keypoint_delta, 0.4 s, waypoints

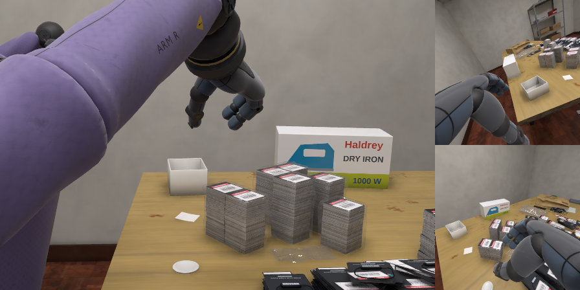R -2 86 567, -32 80 51, 85 1 52, 39, tips 17 13 105, 26 68 107, 7 68 107. L -286 117 1106, 22 94 -26, -96 17 -21, 83, tips 17 11 104, 26 -92 107, 7 -92 107. Camera 326, 0 21 98, 100 -1 0

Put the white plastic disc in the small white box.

R494529522503518457488508489t500500500i500500500m500500500 L494496504500500499500501499t500500500i500500500m500500499
